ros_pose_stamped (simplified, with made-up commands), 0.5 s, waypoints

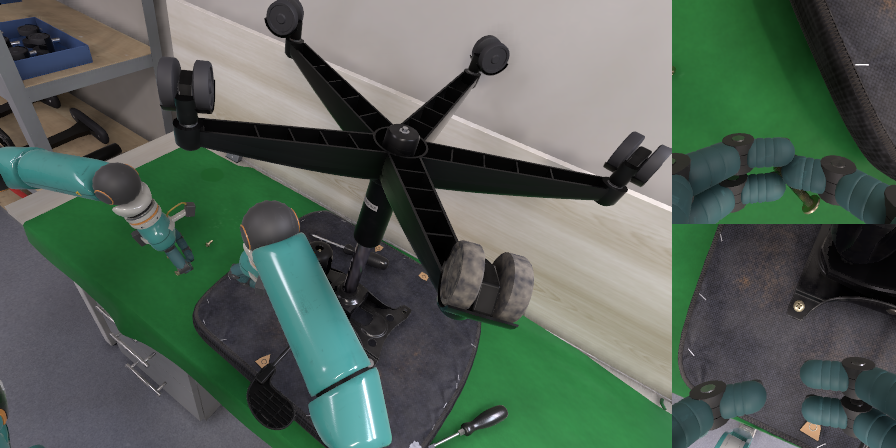R 524 -182 172, 22 18 -96, 40 -91 -7, 19, tips 0 -19 129, 12 17 131, -12 17 130. L 521 33 74, 25 -28 -93, -45 -88 15, 0, tips 0 7 129, 12 -3 130, -12 -6 130. Camera 204 -435 747, 65 30 -69, 54 -83 15
right_pose: {position: {x: 0.5242, y: -0.1822, z: 0.1718}, orientation: {x: -0.969, y: -0.199, z: -0.128, w: 0.065}}
right_gripper: {position: 0.0190}
right_thumb: {thumb_x: 0.0000, thumb_y: -0.0188, thumb_z: 0.1290}
right_index: {index_x: 0.0115, index_y: 0.0172, index_z: 0.1306}
right_middle: {middle_x: -0.0115, middle_y: 0.0175, middle_z: 0.1304}
left_pose: {position: {x: 0.5205, y: 0.0330, z: 0.0739}, orientation: {x: 0.957, y: -0.216, z: 0.157, w: 0.113}}
left_gripper: {position: 0.0000}
left_thumb: {thumb_x: 0.0000, thumb_y: 0.0075, thumb_z: 0.1291}
left_index: {index_x: 0.0115, index_y: -0.0026, index_z: 0.1298}
left_middle: {middle_x: -0.0115, middle_y: -0.0063, middle_z: 0.1304}

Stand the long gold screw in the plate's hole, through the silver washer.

right_pose: {position: {x: 0.4822, y: -0.1498, z: 0.1831}, orientation: {x: -0.962, y: -0.167, z: 0.009, w: 0.214}}
right_gripper: {position: 0.0187}
right_thumb: {thumb_x: 0.0000, thumb_y: -0.0190, thumb_z: 0.1288}
right_index: {index_x: 0.0115, index_y: 0.0169, index_z: 0.1305}
right_middle: {middle_x: -0.0115, middle_y: 0.0181, middle_z: 0.1304}
left_pose: {position: {x: 0.4867, y: -0.0039, z: 0.0905}, orientation: {x: 0.947, y: 0.140, z: 0.113, w: 0.264}}
left_thumb: {thumb_x: 0.0000, thumb_y: 0.0047, thumb_z: 0.1273}
left_index: {index_x: 0.0115, index_y: -0.0027, index_z: 0.1294}
left_middle: {middle_x: -0.0115, middle_y: -0.0040, middle_z: 0.1293}
